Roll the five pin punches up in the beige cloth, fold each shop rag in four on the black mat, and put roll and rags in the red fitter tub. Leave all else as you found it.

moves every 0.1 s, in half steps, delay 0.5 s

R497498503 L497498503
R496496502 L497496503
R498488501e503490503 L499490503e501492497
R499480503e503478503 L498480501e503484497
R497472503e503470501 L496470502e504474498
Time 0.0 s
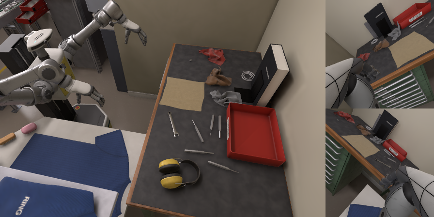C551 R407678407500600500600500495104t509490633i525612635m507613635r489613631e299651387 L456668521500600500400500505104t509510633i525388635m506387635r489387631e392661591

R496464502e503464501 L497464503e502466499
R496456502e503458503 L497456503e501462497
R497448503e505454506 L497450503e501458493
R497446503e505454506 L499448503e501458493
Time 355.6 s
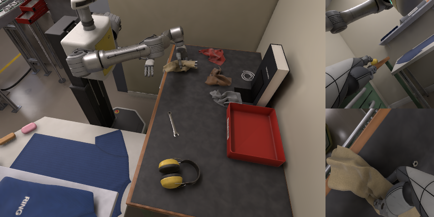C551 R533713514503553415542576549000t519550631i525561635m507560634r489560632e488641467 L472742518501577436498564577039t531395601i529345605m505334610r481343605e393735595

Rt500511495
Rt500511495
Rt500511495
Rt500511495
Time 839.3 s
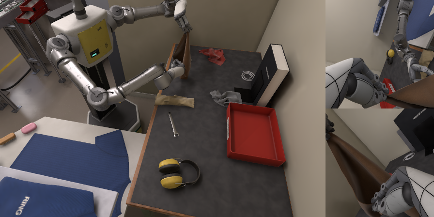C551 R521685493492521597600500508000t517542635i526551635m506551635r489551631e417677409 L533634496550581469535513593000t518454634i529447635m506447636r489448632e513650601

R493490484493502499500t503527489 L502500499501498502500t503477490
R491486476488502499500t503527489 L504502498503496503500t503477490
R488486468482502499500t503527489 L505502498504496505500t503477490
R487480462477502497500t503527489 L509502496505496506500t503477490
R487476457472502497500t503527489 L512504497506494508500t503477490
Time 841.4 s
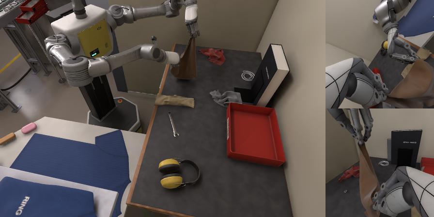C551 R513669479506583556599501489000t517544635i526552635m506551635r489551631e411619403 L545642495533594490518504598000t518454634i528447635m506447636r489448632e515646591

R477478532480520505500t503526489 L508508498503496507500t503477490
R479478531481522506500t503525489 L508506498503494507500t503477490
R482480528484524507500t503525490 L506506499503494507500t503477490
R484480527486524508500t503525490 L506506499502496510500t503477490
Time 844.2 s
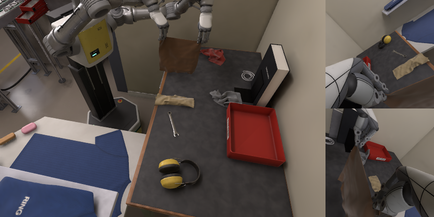C551 R500651507500600500555500417000t518546635i527553635m506550635r489551631e427582462 L555651496500600500503500600000t518455635i528448635m506447636r489448632e517646582

Rt503524490 Lt503476490
Rt503524490 Lt503476490
Rt503524490 Lt503476490
Rt503524490 Lt503476490
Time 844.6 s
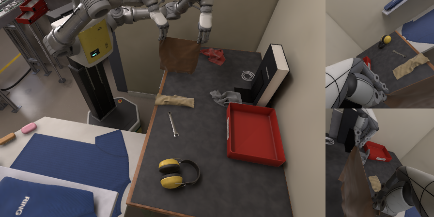C551 R500651507500600500555500417000t518546635i527553635m506550635r489551631e427582462 L555651496500600500503500600000t518455635i528448635m506447636r489448632e517646582

Rt503524490 Lt503476490
Rt503524490 Lt503476490
Rt503524490 Lt503476490
Rt503524490 Lt503476490
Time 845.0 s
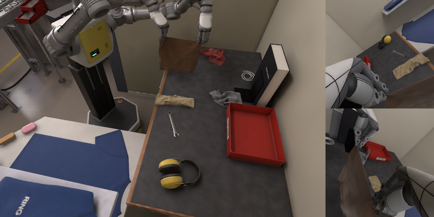C551 R500651507500600500555500417000t518546635i527553635m506550635r489551631e427582462 L555651496500600500503500600000t518455635i528448635m506447636r489448632e517646582

Rt503524490 Lt503476490
Rt503524490 Lt503476490
Rt503524490 Lt503476490
Rt503524490 Lt503476490
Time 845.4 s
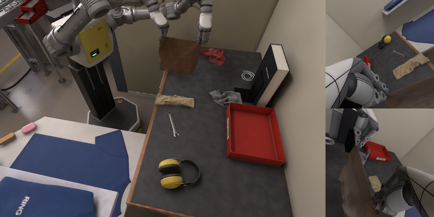C551 R500651507500600500555500417000t518546635i527553635m506550635r489551631e427582462 L555651496500600500503500600000t518455635i528448635m506447636r489448632e517646582

Rt503524490 Lt503476490
Rt503524490 Lt503476490
Rt503524490 Lt503476490
Rt503524490 Lt503476490
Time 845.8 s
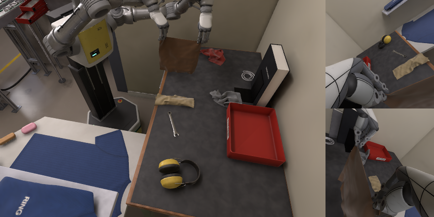C551 R500651507500600500555500417000t518546635i527553635m506550635r489551631e427582462 L555651496500600500503500600000t518455635i528448635m506447636r489448632e517646582

Rt503524490 Lt503476490
Rt503524490 Lt503476490
Rt503524490 Lt503476490
Rt503524490 Lt503476490
Rt503524490 Lt503476490
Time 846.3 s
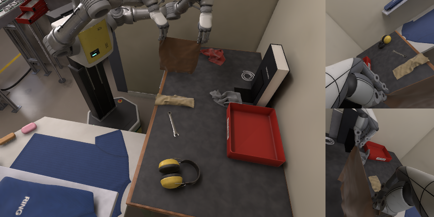C551 R500651507500600500555500417000t518546635i527553635m506550635r489551631e427582462 L555651496500600500503500600000t518455635i528448635m506447636r489448632e517646582

Rt503524490 Lt503476490
Rt503524490 Lt503476490
Rt503524490 Lt503476490
Rt503524490 Lt503476490
Rt503524490 Lt503476490
Rt503524490 Lt503476490
Rt503524490 Lt503476490
Rt503524490 Lt503476490
Rt503524490 Lt503476490
Rt503524490 Lt503476490
Rt503524490 Lt503476490
Rt503524490 Lt503476490
Rt503524490 Lt503476490
Rt503524490 Lt503476490
Rt503524490 Lt503476490
Rt503524490 Lt503476490
Rt503524490 Lt503476490
Rt503524490 Lt503476490
Rt503524490 Lt503476490
Rt503524490 Lt503476490
Rt503524490 Lt503476490
Rt503524490 Lt503476490
Rt503524490 Lt503476490
Rt503524490 Lt503476490
Rt503524490 Lt503476490
Rt503524490 Lt503476490
Rt503524490 Lt503476490
Rt503524490 Lt503476490
Rt503524490 Lt503476490
Rt503524490 Lt503476490
Rt503524490 Lt503476490
Rt503524490 Lt503476490
Rt503524490 Lt503476490
Rt503524490 Lt503476490
Rt503524490 Lt503476490
Rt503524490 Lt503476490
Rt503524490 Lt503476490
Rt503524490 Lt503476490
Rt503524490 Lt503476490
Rt503524490 Lt503476490
Rt503524490 Lt503476490
Rt503524490 Lt503476490
Rt503524490 Lt503476490
Rt503524490 Lt503476490
Rt503524490 Lt503476490
Rt503524490 Lt503476490
Rt503524490 Lt503476490
Rt503524490 Lt503476490
Rt503524490 Lt503476490
Rt503524490 Lt503476490
Rt503524490 Lt503476490
Rt503524490 Lt503476490
Rt503524490 Lt503476490
Rt503524490 Lt503476490
Rt503524490 Lt503476490
Rt503524490 Lt503476490
Rt503524490 Lt503476490
Rt503524490 Lt503476490
Rt503524490 Lt503476490
Rt503524490 Lt503476490
Rt503524490 Lt503476490
Rt503524490 Lt503476490
Rt503524490 Lt503476490
Rt503524490 Lt503476490
Rt503524490 Lt503476490
Rt503524490 Lt503476490
Rt503524490 Lt503476490
Rt503524490 Lt503476490
Rt503524490 Lt503476490
Rt503524490 Lt503476490
Rt503524490 Lt503476490
Rt503524490 Lt503476490
Rt503524490 Lt503476490
Rt503524490 Lt503476490
Rt503524490 Lt503476490
Rt503524490 Lt503476490
Rt503524490 Lt503476490
R496502495t503524490 L496502495t503476490
R494506492t503524490 L495506494t503476490
R494510487t503524490 L495510489t503476490
R495512485t503524490 L494512483t503476490
R494516481t503524490 L493516479t503476490
R492518477t503524490 L492520477t503476490
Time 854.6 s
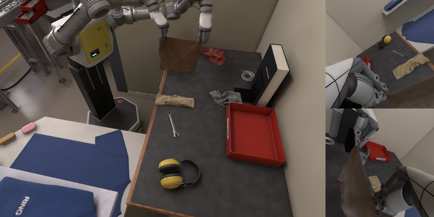C551 R500651507500600500555500417000t518546635i527553635m506550635r489551631e427582462 L555651496500600500503500600000t518455635i528448635m506447636r489448632e517646582

R493518475t503524490 L491520476t503476490
R492520473t503524490 L491518476t503476490
R492518473t503524490e499506483 L492516473t503476490
R490516474t503524490 L492516473t503476490
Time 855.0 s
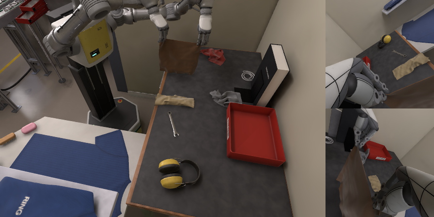C551 R500654504500600500555500417000t518546635i527553635m506550635r489551631e427583459 L555654493500600500503500600000t518455635i528448635m506447636r489448632e517648580

R490514474t503524490 L490516474t503476490
R490516474t503524490 L490516474t503476490
R492516473t503524490 L491514471t503476490
R491516471t503524490 L491514471t503476490
